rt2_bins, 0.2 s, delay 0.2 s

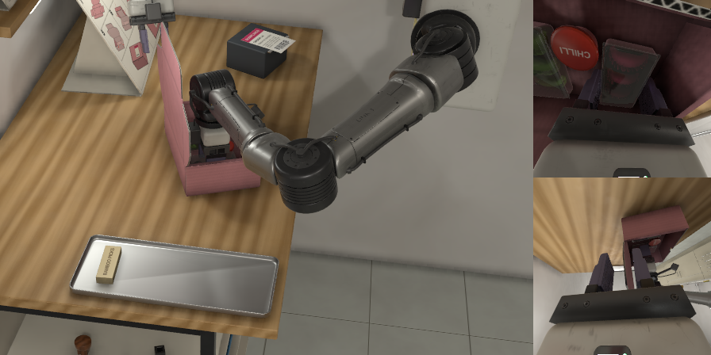R 645 65 172, -20 40 -89, -92 -40 3, 32. L 478 270 35, 0 0 -100, -41 91 0, 58. Base. Camera 201 1727 1123, 9 -79 -60, -99 -15 5

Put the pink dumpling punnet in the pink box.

0 128 128 128 128 128 128 168 128 128 128 128 128 128 114 128 128 128
